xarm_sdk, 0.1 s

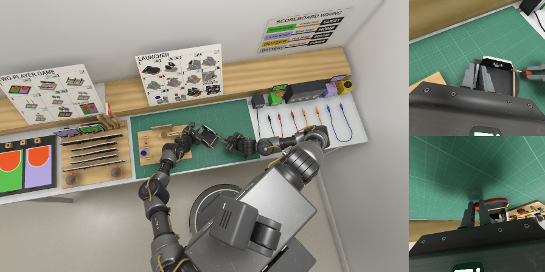R 376 -272 26, 61 12 -79, -23 97 -2, 11. L 514 -211 40, 17 -70 -69, -97 -24 0, 14. Base. Camera 177 57 1385, 21 -19 -96, -67 -74 0
right.set_servo_cartesian([376.1, -272.2, 26.3, -178.4, 38.1, -165.9])
right.set_gripper_position(84)
left.set_servo_cartesian([513.7, -210.7, 40.1, -179.7, -46.0, -76.6])
left.set_gripper_position(106)
base.move(0.0, 0.0, 0.0)

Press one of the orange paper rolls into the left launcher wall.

right.set_servo_cartesian([376.1, -272.1, 26.4, -178.4, 38.1, -165.9])
right.set_gripper_position(0)
left.set_servo_cartesian([513.7, -210.8, 40.3, -179.7, -46.1, -76.6])
left.set_gripper_position(0)
base.move(0.1, 0.0, 0.0)
